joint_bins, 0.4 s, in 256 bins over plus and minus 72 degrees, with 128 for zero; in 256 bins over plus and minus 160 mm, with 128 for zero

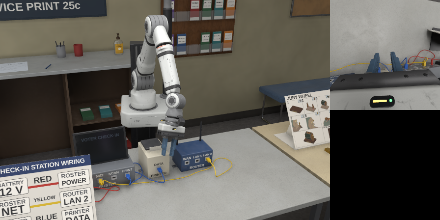R joints -15 30 114 136 -23 33, 609 84 191, 37 -18 -91, 29 -91 30, 28. Torso joints 576. Base. Camera 1823 -50 920, -91 9 -40, 10 100 1

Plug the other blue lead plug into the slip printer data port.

128 126 133 96 136 159 66 128 128 128 128
